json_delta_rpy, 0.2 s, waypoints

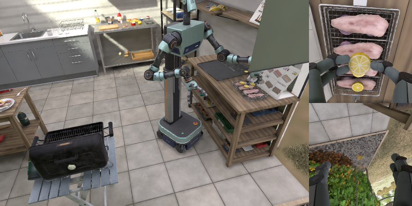R 429 -299 961, 57 0 -82, 46 83 32, 126, tips 0 -75 146, 12 74 147, -12 74 147. L 610 297 893, 0 0 -100, -51 -86 0, 38, tips 0 27 130, 12 -28 131, -12 -29 131. Base. Camera 1183 -1398 1870, -62 53 -58, 68 73 -6

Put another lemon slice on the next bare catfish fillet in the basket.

{"right": {"position": {"x": 0.0, "y": -0.1, "z": -0.1}, "thumb": {"thumb_x": 0.0, "thumb_y": 0.1, "thumb_z": 0.0}, "index": {"index_x": 0.0, "index_y": -0.1, "index_z": 0.0}, "middle": {"middle_x": 0.0, "middle_y": -0.1, "middle_z": 0.0}}, "left": {"position": {"x": 0.1, "y": 0.1, "z": -16.0}, "grip": 0.18, "thumb": {"thumb_x": 0.0, "thumb_y": -4.7, "thumb_z": -1.7}, "index": {"index_x": 0.0, "index_y": 3.5, "index_z": -0.9}, "middle": {"middle_x": 0.0, "middle_y": 4.5, "middle_z": -1.1}}, "base": {"forward": 0.0, "left": -0.1, "turn_left": 0.0}}
